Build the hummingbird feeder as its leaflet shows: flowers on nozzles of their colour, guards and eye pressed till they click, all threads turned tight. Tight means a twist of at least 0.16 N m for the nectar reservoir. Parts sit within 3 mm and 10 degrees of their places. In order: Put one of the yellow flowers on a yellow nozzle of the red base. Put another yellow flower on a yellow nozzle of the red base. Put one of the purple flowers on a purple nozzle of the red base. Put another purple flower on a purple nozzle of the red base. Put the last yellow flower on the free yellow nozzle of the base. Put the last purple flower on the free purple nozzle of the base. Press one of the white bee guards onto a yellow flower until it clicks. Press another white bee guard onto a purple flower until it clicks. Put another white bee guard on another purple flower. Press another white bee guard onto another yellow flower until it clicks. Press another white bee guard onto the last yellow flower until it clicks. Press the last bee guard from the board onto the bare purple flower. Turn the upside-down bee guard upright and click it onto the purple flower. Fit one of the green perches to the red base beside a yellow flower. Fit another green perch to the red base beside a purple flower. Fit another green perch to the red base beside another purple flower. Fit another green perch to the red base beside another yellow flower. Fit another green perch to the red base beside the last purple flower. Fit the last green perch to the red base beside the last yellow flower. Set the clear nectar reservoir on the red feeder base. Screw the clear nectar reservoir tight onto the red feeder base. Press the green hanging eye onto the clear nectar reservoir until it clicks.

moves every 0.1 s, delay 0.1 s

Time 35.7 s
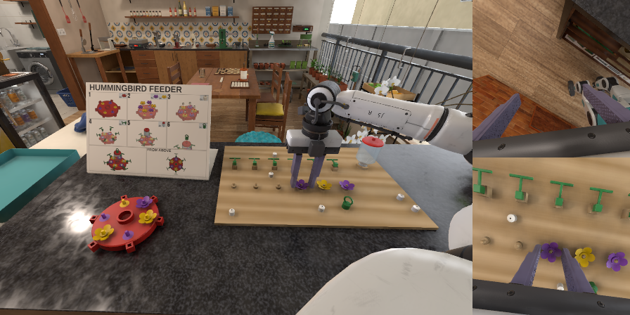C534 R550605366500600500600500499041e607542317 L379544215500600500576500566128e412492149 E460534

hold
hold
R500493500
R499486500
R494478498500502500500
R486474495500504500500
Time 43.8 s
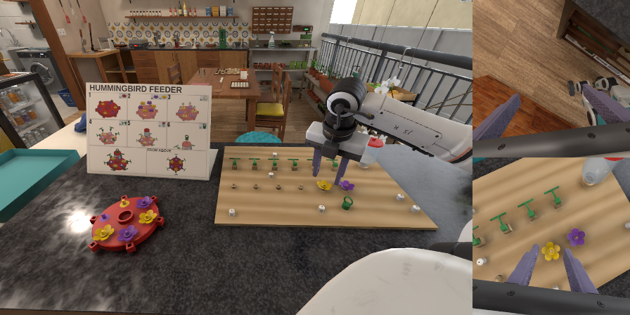C534 R567597366518596523580500440051e614551308 L379544215500600500576500566128e412492149 E460534

hold
R500506501
R500511501
R501514500
R500514500
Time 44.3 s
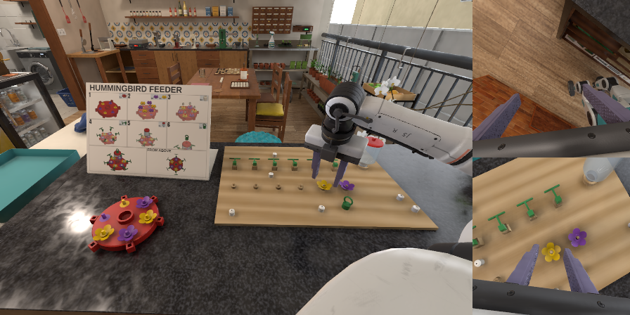C534 R567600366518596523580500440051e614551308 L379544215500600500576500566128e412492149 E460534

R500510500
R500506500
hold
hold
R500500500500500500486
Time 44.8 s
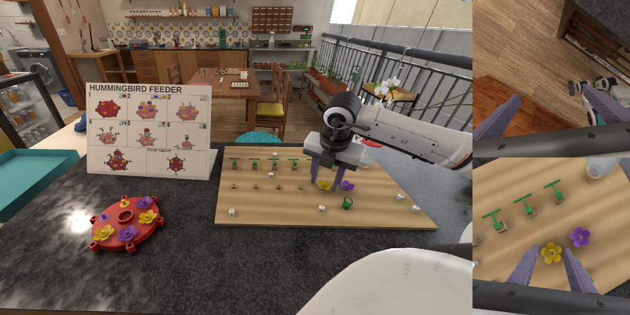C534 R567604366518596523580500440051e615551307 L379544215500600500576500566128e412492149 E460534

hold
hold
hold
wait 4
R500494500
R499487500500499500500
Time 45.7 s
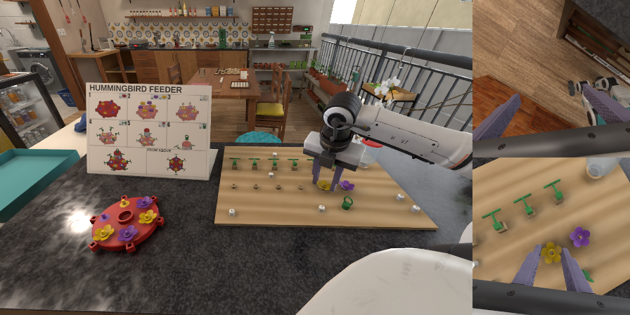C534 R567604366518596523580500440041e615551307 L379544215500600500576500566128e412492149 E460534

R495479499500498500500
R487475498500496500500
R470481497500491500500
R454492495500486500500
R444498493500482500500
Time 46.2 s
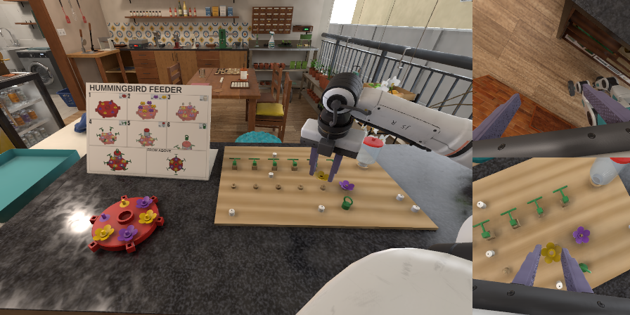C534 R560594366516596525584500446041e612547311 L379544215500600500576500566128e412492149 E460534

R438500493500480500500
R436500492500480501500
R435500492500480501500e466471526
R435500492499479501500e461470524
R436499492499479501500e458473521
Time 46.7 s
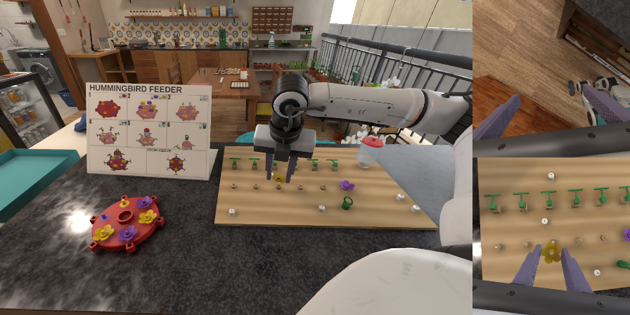C534 R527594361507595529598499480041e596532327 L379544215500600500576500566128e412492149 E460534

R436500492500480501500
R435500492500480502500
R435500492500479502500
R435500492500479501500
R435500492500479501500e450490506
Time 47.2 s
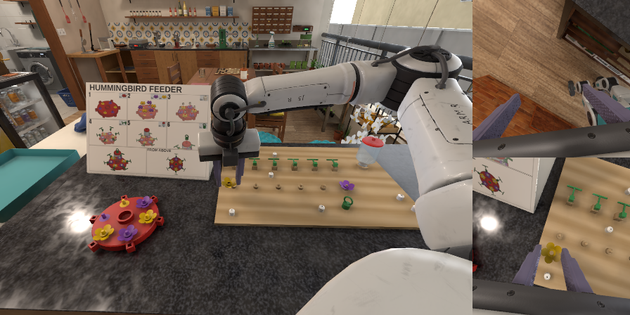C534 R492594356495596529598499518041e570521336 L379544215500600500576500566128e412492149 E460534

R435499492500479501500
R435499492500480501500
R435500492500480501500
R435499492501479502500
R436499492501480502500
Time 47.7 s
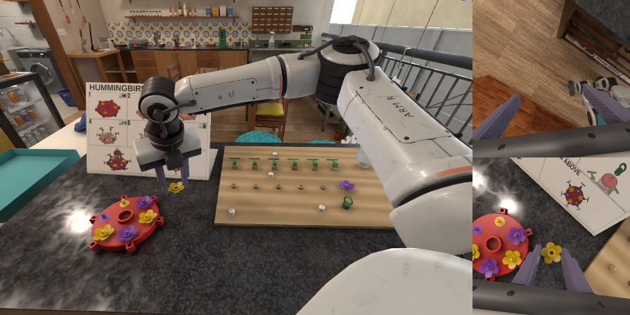C534 R457594350486596524584499554041e541519337 L379544215500600500576500566128e412492149 E460534

R439499492500481501500
R445500493500482501500
R461502496501487502500
R477504499501493502500
R490506501
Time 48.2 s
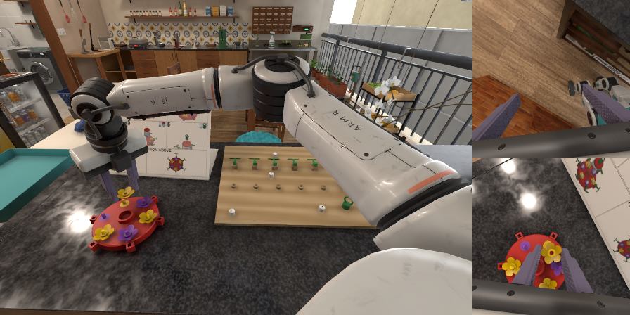C534 R427594345478596518562500578041e517524332 L379544215500600500576500566128e412492149 E460534

R497508501
R500505501
hold
hold
hold
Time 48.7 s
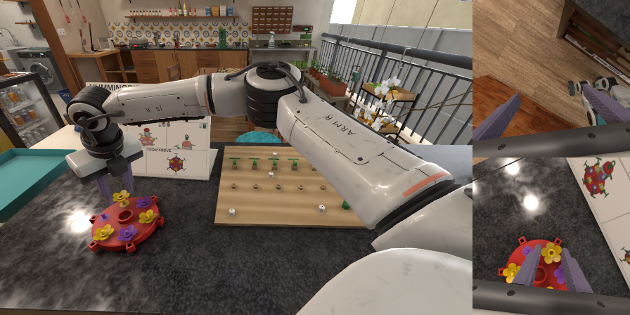C534 R424597345476595518560500580041e515526331 L379544215500600500576500566128e412492149 E460534

R500503501
R501506502
R501507501
R500506500500499500500
R500506500
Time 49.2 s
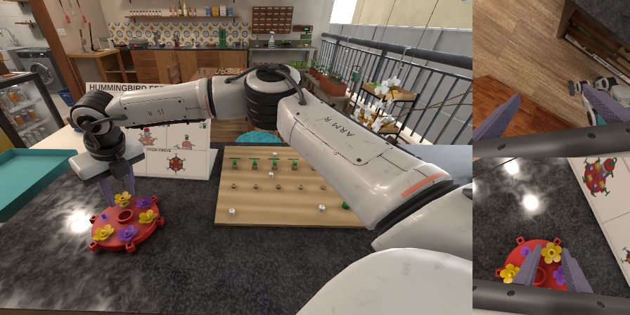C534 R425599346476595518560500580041e515527331 L379544215500600500576500566128e412492149 E460534

R500507500
R500508500
R500507500e498498499
Re498498499
hold
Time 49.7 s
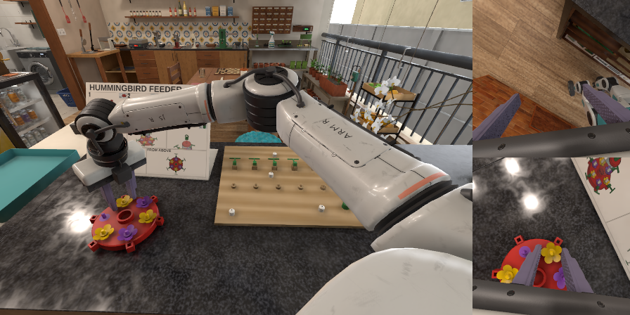C534 R425603346476595518560500580041e515528331 L379544215500600500576500566128e412492149 E460534

hold
hold
R500501500500500500510
R500501500500500500505
hold
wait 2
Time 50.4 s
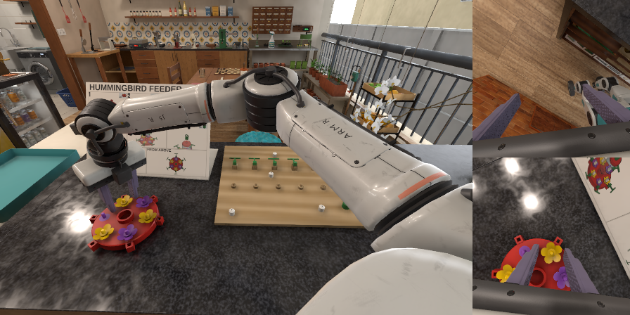C534 R425603346476596518560500580050e515528331 L379543215500600500576500566128e412492149 E460534

hold
R500497500
R500491500
R501483500500501500500
R504478501
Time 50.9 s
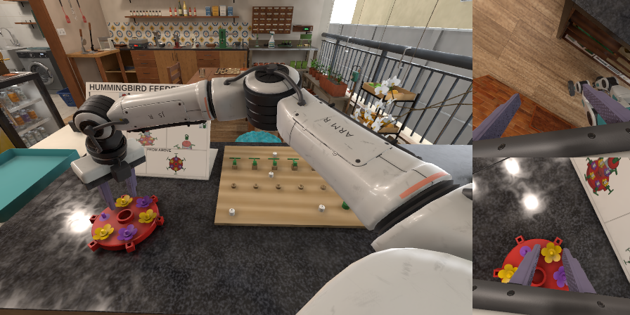C534 R425600346476595518560500580046e515527331 L379543215500600500576500566128e412492149 E460534

R515482503500504500505
R533491507500509500500
R548498511500514500500
R558500512500517500500
R563500512499518499500
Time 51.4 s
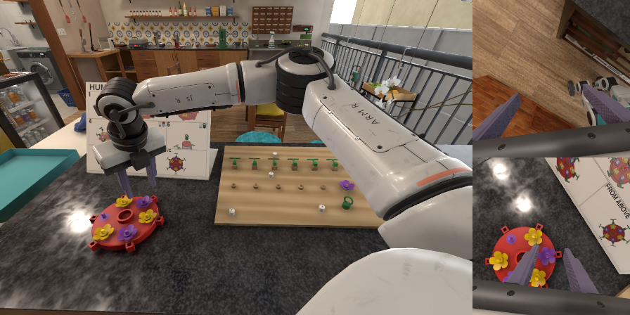C534 R441594349479595522572500569051e527521335 L379543215500600500576500566128e412492149 E460534

R566500512499519499500e552493506
R566500512499519499500
R566501512500519499500
R566501511500519499500
R566500510499519499500
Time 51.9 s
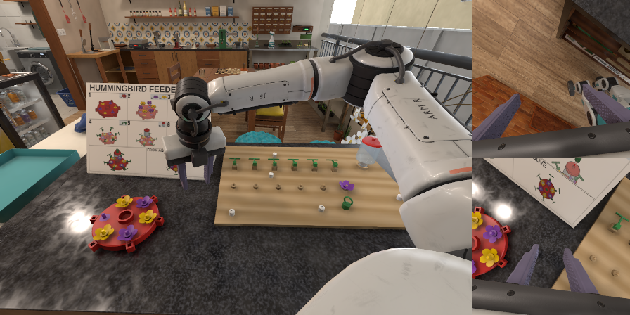C534 R477594356487595528592501540051e557520338 L379544215500600500576500566128e412492149 E460534

R566500510499519499500
R566501509500519499500e551511485
R567501508500519499500
R567500507499519499500
R567500507499519499500
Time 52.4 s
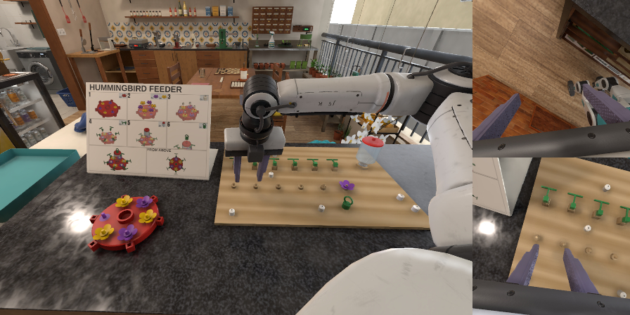C534 R513594361497595530600501505051e586527332 L379544215500600500576500566128e412492149 E460534

R567500506500519498500
R567500505500519498500
R567500505500519499500
R567500505500519499500
R568500503500519498500e522531468
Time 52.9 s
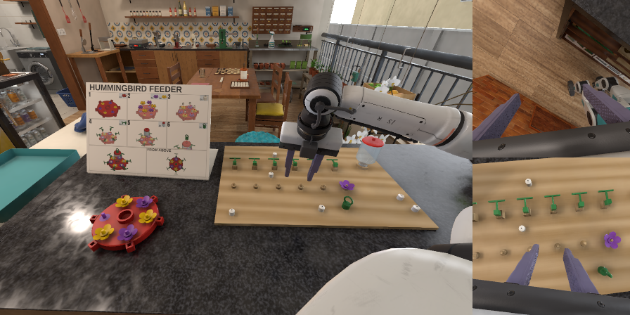C534 R549594364507596528596502470051e609543316 L379544215500600500576500566128e412492149 E460534

R566500503499518498500
R563501502499518499500e515514472
R554502501500515499500e514503474
R537501501500510498500e510496483
R520503502500506498500e506494491
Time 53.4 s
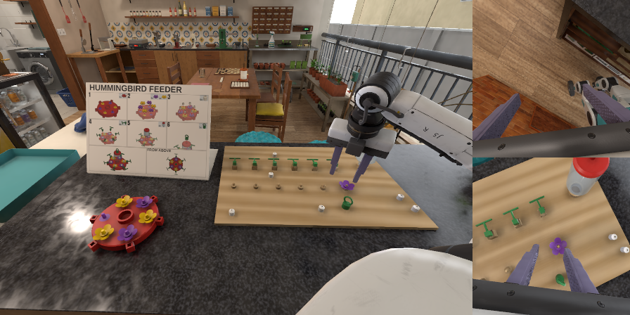C534 R580595366516596524582501443051e619554299 L379544215500600500576500566128e412492149 E460534

R508507501
R502507501
R500503500500500500500
hold
R500500500
hold
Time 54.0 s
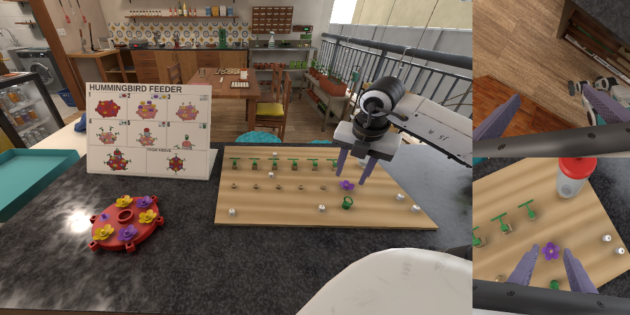C534 R584597366518596524580500440051e621553297 L379544215500600500576500566128e412492149 E460534

R500503500
R500509501
R500513501
R501514500
R500512500
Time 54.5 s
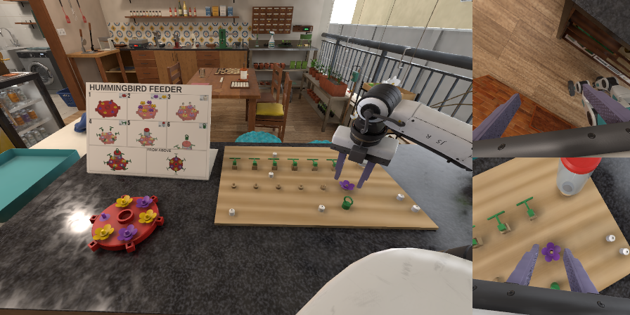C534 R584601366518596524580500440051e621553296 L379544215500600500576500566128e412492149 E460534

R500509500
R500505500
hold
hold
R500500500500500500486
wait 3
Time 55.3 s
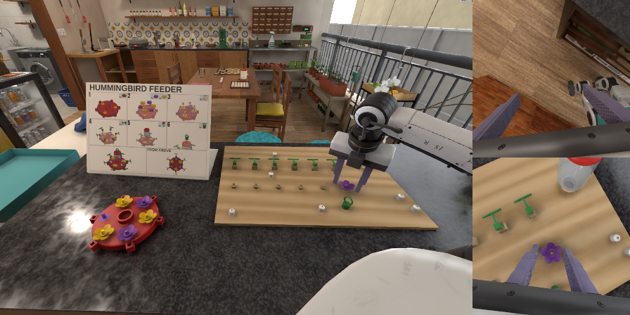C534 R584604366518596524580500440051e621553295 L379544215500600500576500566128e412492149 E460534

hold
hold
hold
hold
R500494500
R499487500
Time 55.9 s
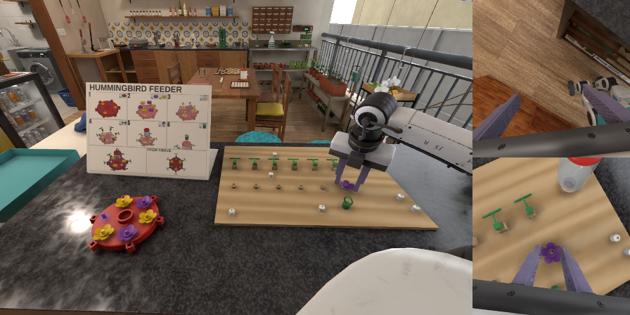C534 R584604366518596524580500440041e621553295 L379544215500600500576500566128e412492149 E460534

R494478500e496499509
R486474499500499500500e493498515
R470481499500498500500
R454492498500497500500
R443498498500496500500
